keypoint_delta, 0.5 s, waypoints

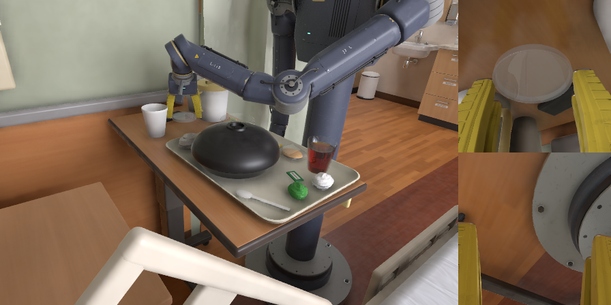R 198 988 1307, -9 99 -8, 87 4 -49, 110. L -146 369 1025, -4 94 34, -99 0 -11, 80. Camera 1257, 2 45 89, 100 -4 0

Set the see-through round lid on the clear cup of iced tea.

L529376480500500495489500508
